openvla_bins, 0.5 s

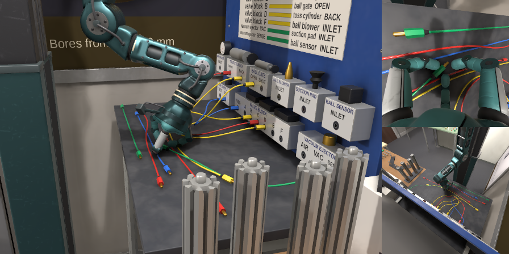R -81 50 952, -36 67 65, 36 -55 76, 28, tips 0 -21 136, 19 11 137, -20 11 135. Base. Camera 375, 1 -94 -34

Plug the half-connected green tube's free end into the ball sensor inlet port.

142 133 115 128 128 128 42 128 130 128 127 127 128 132 126 127 128 128 128
